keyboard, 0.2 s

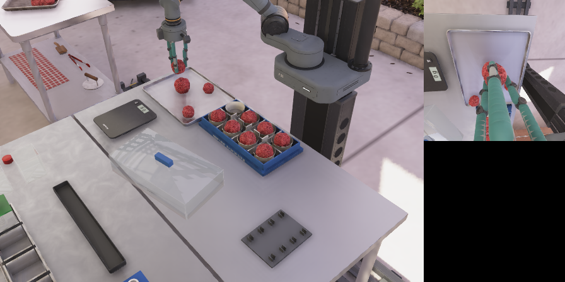R -189 972 1602, 0 100 0, 17 0 99, 48. Base. Camera 1092, -3 66 75, 100 5 0

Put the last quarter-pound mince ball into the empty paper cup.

> d34 s32 x1
